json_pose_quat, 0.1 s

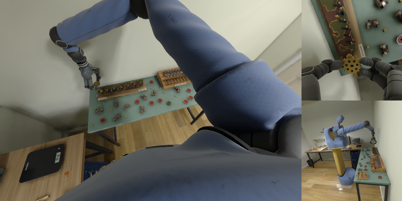R 755 242 935, -1 -1 -100, -93 35 1, 44, tips 0 -35 160, 15 32 160, -15 31 160. Base. Head -16 57. Camera 125 -19 1532, 52 -15 -84, -27 -96 0
{"arm": {"position": [0.755, 0.242, 0.935], "rotation": [0.006, 0.568, -0.823, -0.001], "gripper": 0.044, "thumb": [0.000, -0.035, 0.160], "index": [0.015, 0.032, 0.160], "middle": [-0.015, 0.031, 0.160]}, "base": [0.000, 0.000, 0.000], "head": [-0.278, 0.995]}

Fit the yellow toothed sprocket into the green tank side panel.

{"arm": {"position": [0.769, 0.275, 0.907], "rotation": [0.000, 0.550, -0.835, 0.000], "gripper": 0.030, "thumb": [0.000, -0.029, 0.158], "index": [0.015, 0.027, 0.159], "middle": [-0.015, 0.027, 0.159]}}
